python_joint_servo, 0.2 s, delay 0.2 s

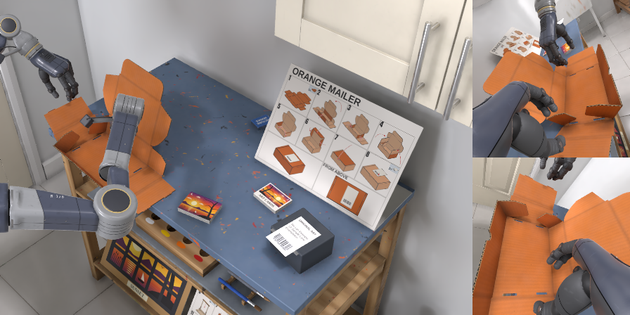R joints 35 77 -78 74 90 -66 -22, 571 -93 890, -7 0 -100, 53 85 -3, 61, tips 15 9 125, 24 85 125, 6 85 126, -10 41 66, -22 39 59. L joints 27 60 -28 65 73 -96 -57, 586 168 936, 6 -18 -98, -29 94 -19, 38, tips 15 -21 124, 23 -74 125, 7 -74 125, -10 -40 66, -21 -39 59. Torso joints 506. Base. Camera -202 -1172 2039, 56 48 -68, 65 -76 0
right.servo_j([0.605, 1.353, -1.369, 1.292, 1.578, -1.146, -0.392])
right.gripper.move(0.061)
right.move_thumb(0.015, 0.009, 0.125)
right.move_index(0.024, 0.085, 0.125)
right.move_middle(0.006, 0.085, 0.126)
right.move_ring(-0.010, 0.041, 0.066)
right.move_little(-0.022, 0.039, 0.059)
left.servo_j([0.477, 1.045, -0.489, 1.133, 1.266, -1.680, -0.992])
left.gripper.move(0.038)
left.move_thumb(0.015, -0.021, 0.124)
left.move_index(0.023, -0.074, 0.125)
left.move_middle(0.007, -0.074, 0.125)
left.move_ring(-0.010, -0.040, 0.066)
left.move_little(-0.021, -0.039, 0.059)
torso.move(0.506)
base.move(0.000, 0.000, 0.000)

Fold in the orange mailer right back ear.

right.servo_j([0.706, 1.378, -1.396, 1.356, 1.538, -1.129, -0.160])
right.gripper.move(0.060)
right.move_thumb(0.016, 0.009, 0.125)
right.move_little(-0.021, 0.039, 0.059)
left.servo_j([0.348, 1.090, -0.566, 1.088, 1.199, -1.655, -0.957])
left.gripper.move(0.040)
left.move_thumb(0.015, -0.019, 0.124)
left.move_index(0.023, -0.075, 0.126)
left.move_middle(0.007, -0.075, 0.125)
left.move_ring(-0.010, -0.039, 0.066)
left.move_little(-0.021, -0.039, 0.060)
